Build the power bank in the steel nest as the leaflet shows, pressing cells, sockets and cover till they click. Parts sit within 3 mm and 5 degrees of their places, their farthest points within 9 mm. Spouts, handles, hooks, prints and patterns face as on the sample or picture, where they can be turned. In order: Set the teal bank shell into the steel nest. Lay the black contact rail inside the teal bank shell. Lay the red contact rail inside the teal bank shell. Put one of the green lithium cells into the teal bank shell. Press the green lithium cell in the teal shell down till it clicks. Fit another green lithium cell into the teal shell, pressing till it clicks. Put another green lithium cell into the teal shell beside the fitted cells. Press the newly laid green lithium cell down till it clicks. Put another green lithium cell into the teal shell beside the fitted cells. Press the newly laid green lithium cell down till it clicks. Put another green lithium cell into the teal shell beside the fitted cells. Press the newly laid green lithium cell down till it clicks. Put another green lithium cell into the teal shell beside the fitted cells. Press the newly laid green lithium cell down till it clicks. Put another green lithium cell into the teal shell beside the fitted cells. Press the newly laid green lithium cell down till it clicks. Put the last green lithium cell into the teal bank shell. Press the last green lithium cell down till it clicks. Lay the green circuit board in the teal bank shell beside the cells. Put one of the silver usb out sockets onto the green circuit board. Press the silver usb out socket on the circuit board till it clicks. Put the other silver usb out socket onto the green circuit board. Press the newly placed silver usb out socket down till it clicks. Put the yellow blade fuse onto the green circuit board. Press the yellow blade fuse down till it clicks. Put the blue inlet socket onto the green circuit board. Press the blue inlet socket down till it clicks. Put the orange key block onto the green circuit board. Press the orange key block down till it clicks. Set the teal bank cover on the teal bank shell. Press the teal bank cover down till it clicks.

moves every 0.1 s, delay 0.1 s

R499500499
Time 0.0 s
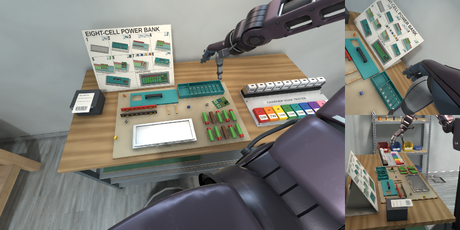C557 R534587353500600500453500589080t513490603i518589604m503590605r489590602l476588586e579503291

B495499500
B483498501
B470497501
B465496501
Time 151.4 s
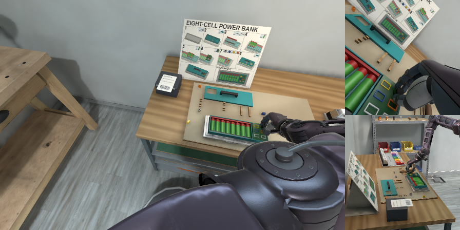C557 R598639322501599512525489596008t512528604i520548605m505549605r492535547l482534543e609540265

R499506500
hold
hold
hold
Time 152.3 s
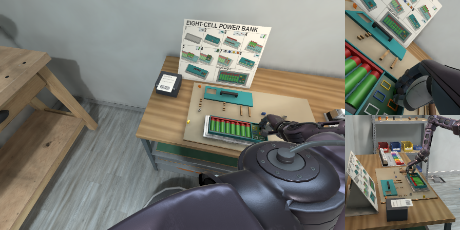C557 R598641322501599511525489596009t512527604i520548605m504549605r492536547l482535542e609542267

Rt500496500i500504500m500505500
R499500500
Rm500504501
Rt499500500m500504501
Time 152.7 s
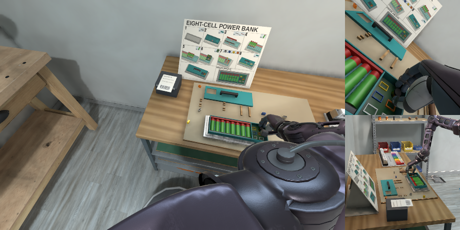C557 R598641322501599511525489596016t512523604i520552605m504551604r492536547l482535542e609542267

Rt500501500m500504501
Rm500505501
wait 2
R500491502t501501500i500501500m501503502r500498509l501498508
R504483504
R519482511498500500500
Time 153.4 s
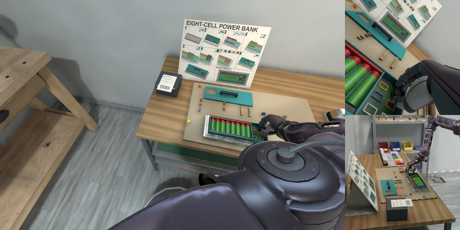C557 R598639323501599511525489596017t512524604i520553605m505555605r492534551l482534546e609540265

R534487518497499500500m500499500r500500502l500500501
R546493525496498500500m500498500l500499500
R550497528496497500500
R551498528496497500500
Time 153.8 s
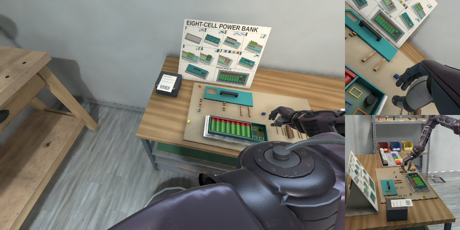C557 R610635329500600507524493597017t513525604i520554606m505555606r492534555l482533550e608538266

R550500527496498500500
R545506524497498500500
R537513520497498499500
R522517513
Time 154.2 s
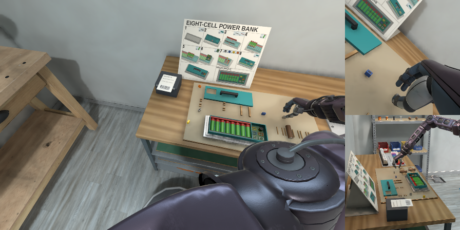C557 R630636339499600502520499598016t513525604i520554606m505553606r492534555l482532550e608545272

R509517506
R501511501
hold
R498500499
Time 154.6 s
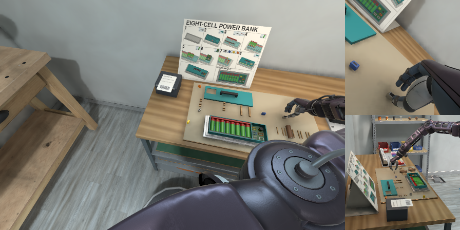C557 R636642342500600500519500598016t513525604i520554606m505553606r492534555l482532550e607554276

hold
hold
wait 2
R498498499
hold
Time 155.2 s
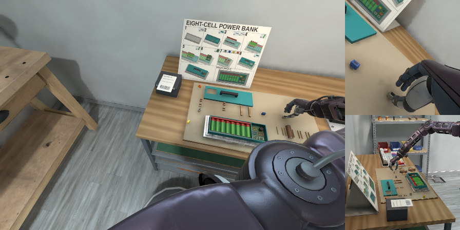C557 R636643342500600500519500598016t513525604i520554606m505553606r492534555l482532550e607555277

hold
hold
R498504500
R498509500500499500500
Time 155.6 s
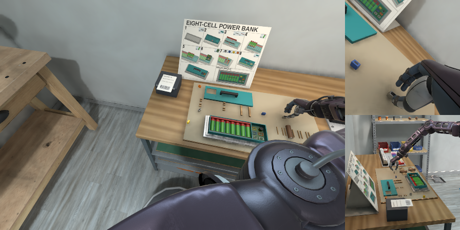C557 R635643342500600500519500598016t513525604i520554606m505553606r492534555l482532550e607554276

R498511500
R498510500e497508508
Re497502508
R499501500
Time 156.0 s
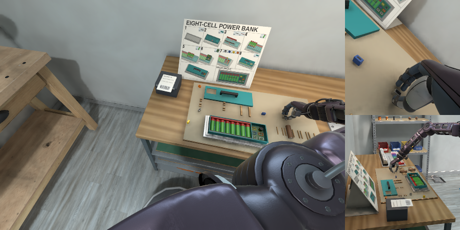C557 R635647342500600500518500598016t513525604i520554606m505553606r492534555l482532550e606558278

hold
hold
hold
Rt500504501i500494500m500494500
hold
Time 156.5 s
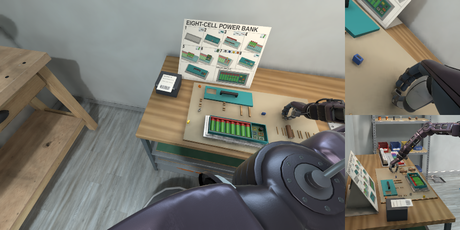C557 R636647342500600500518500598016t513525604i520553606m505553606r492534555l482532550e606558279

Rt500505500i500494500m500494500
Rt500506500i500494500m500494500
Rt500506500i500494500m500494500
Rt500504499i499498499m500498499
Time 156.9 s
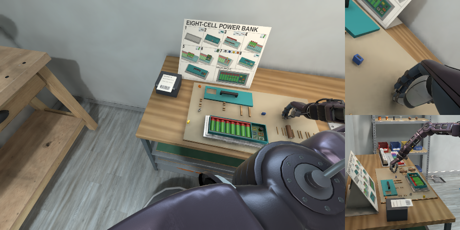C557 R635647342500600500518500598005t513529605i521547606m506547606r492534555l482532550e606558279

Rt501509496i498496497m499497497r500500499l500501499
Rt501513495i498495497m499495496r500500497l501500498
hold
Rt502513496i499493497m500493497l501500498
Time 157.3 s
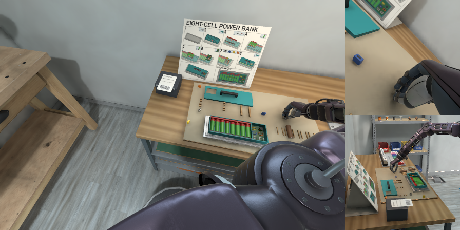C557 R635647342500600500518500598004t512530605i520546606m505546605r492534553l483533549e606558279

Rr500500498l500500498
Rr500500498l500500498
R498494499
R498485499t501513496r500500498l500500498
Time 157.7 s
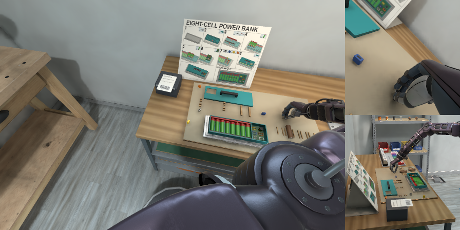C557 R635647342500600500518500598003t513530605i520546606m506546606r492534551l483533546e606558279

R493475496499500501500
R484467490
R473468485498501502500r500501498l500501499
R461478479497501503500
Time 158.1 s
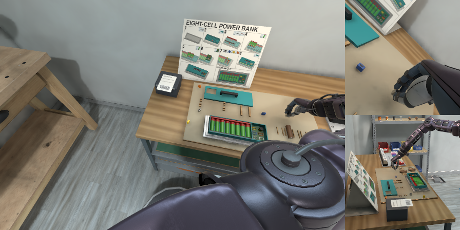C557 R632638339499600499519501598003t513530605i520546606m506546606r492534549l482533545e607549276

R452491474496501504500
R448498471495500504500
R447500469495500505500r499501499l500501499
R448500469495501505500
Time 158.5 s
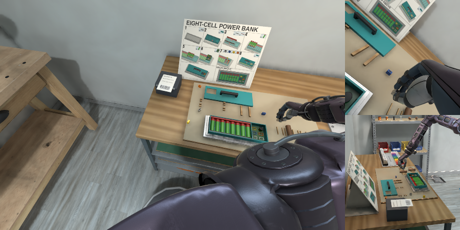C557 R614634329495600493519508598003t513530605i520546606m506546606r492535548l482534544e606535272

R448500470495501505500e495485501
R451500471495501504500
R457503476496500504500
R472509485
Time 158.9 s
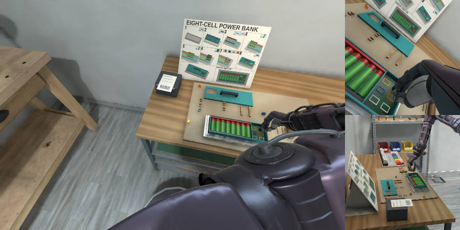C557 R592634316488598487520515597003t513530605i520546606m506546606r491535547l482535543e605528271

R486513492498500501500
hold
hold
hold
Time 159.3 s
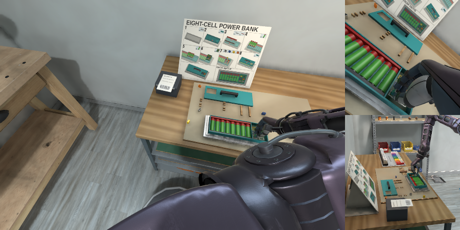C557 R589637314487598485520517596003t513530605i520546606m506546606r491535547l482535543e605530272

R499502501499500500500
R499505501498501501500
R499506501
R499505501498501500500
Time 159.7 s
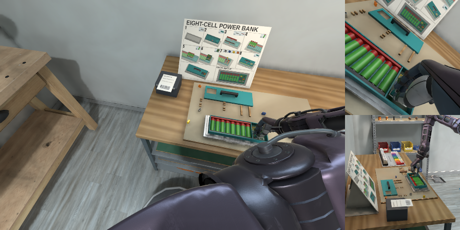C557 R589639314486598484521519596003t513530605i520546606m506546606r491535547l482535543e605531274

R499504501
R499503501
R499502500
R500501500
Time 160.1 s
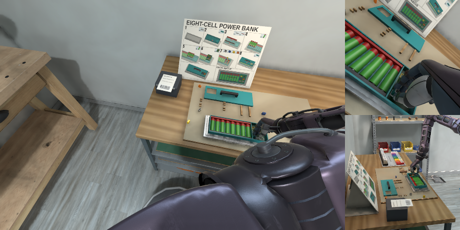C557 R589640314486598483521520596003t513530605i520546606m506546606r491535547l482535543e605532275

hold
R500500501
R500500501
R501500501
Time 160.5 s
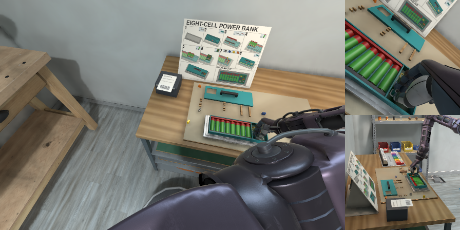C557 R589641314486598483521520596003t513530605i520546606m506546606r491535547l482535543e605533275

R499500500503500497500
R498500499506500494500t502513496r500501500
R497500498506500494500
R497500499504500495500
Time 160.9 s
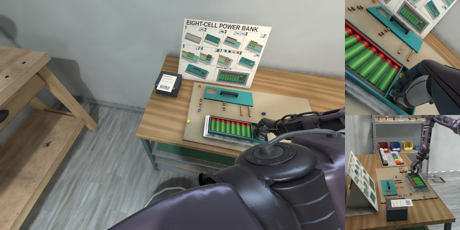C557 R589641314491599487522514596003t513530605i520546605m506546606r491536547l482535543e605534274

R497500500501500495500
R497500500500500496500
R498500499499500497500
hold
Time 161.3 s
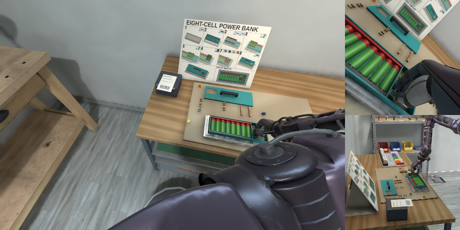C557 R589641314497599489523511597003t513530605i520546605m506546606r491536547l482535543e606535275

R499500500
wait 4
R499500501
hold
hold
hold
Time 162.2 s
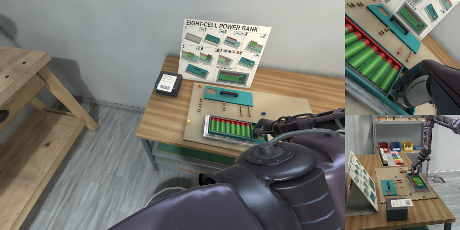C557 R589641314497599489523511597003t513530605i520546605m506546606r491536547l482535543e605535275

Rt501507498i499497499m499497499
Rt499500500i500499500m500499500
Rt500498500i500502500m500502500
Rt500496500i500504500m500504500
Rt500497500i500505500m500505500
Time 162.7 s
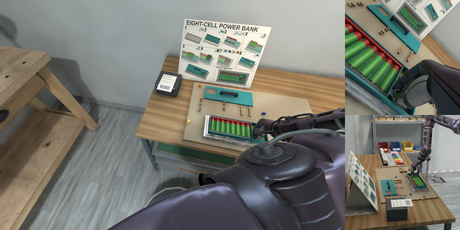C557 R589641314497599489523512597008t513527605i520548606m506548606r491536547l482535543e605535275

R499500500i500504500m500505500
Rt500500499m500503500r500499504l500499503
hold
R499498500l500499503
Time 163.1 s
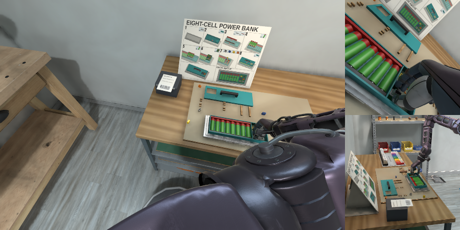C557 R589641314497599489523511597013t513526605i520551606m506552606r492535549l482534545e605535275

R499495500t500501500m500499500r500498503l501499503
R499492500r500498503l501499503
R499491500
R499492500r500500502
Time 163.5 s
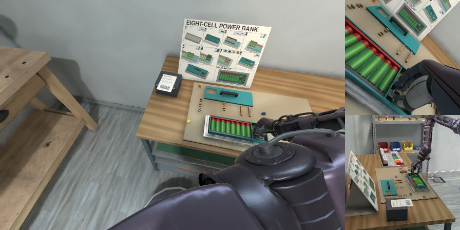C557 R589639314498599489523511597012t513527604i520552606m506552606r492533553l482533548e605533275

Rl500500501
hold
Rr500500501l500500501
hold
R499500499501500500500t500496500i500504500m500504500
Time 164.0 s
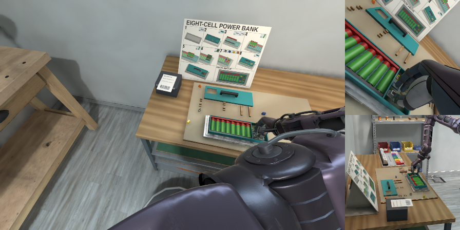C557 R589638314497599489523512597012t513527604i520552606m506551606r492533555l482533550e605532274

R498500495503499499500
R496499491506499498500t500497500
R495500488508500498500
R494503489508500499500
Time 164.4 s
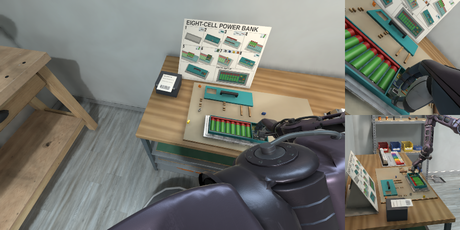C557 R588638312499600494522506597019t512523604i520555606m506555606r492533555l482533550e606532272

R495507493
R498511498
R500512500500500499500
R500515499m500501500
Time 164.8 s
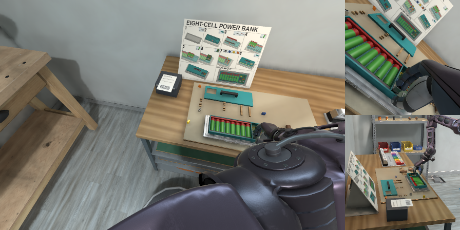C557 R588640311500600501522499598018t513523604i520554605m505554605r492533555l482533550e607536270

R501516499499500500500i500502501
R502516498m500504502
Ri500504502
Ri500505502m500506503
